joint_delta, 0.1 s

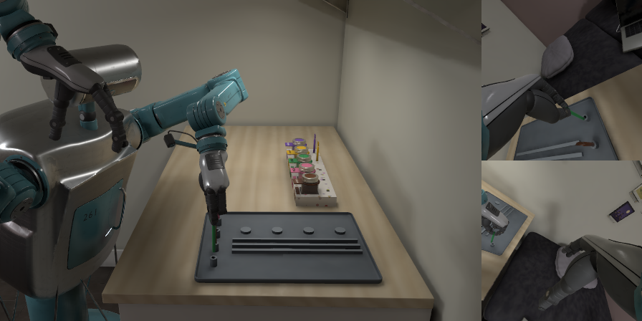R joints 170 60 -80 101 106 -114 45, 445 -314 360, 0 0 -100, 100 0 0, 96, tips 15 -12 123, 21 106 124, 4 106 125. L joints 138 16 -94 100 92 -57 37, 543 -73 120, 0 0 -100, -60 80 0, 0, tips 15 -41 124, 17 -55 125, 7 -43 69. Torso joints 58. Base. Camera 880 -840 566, -32 88 -36, 94 34 0

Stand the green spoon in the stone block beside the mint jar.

R499501500501500501500500 L511550502520517487484500t501491497i501508497m500500498 B500500500
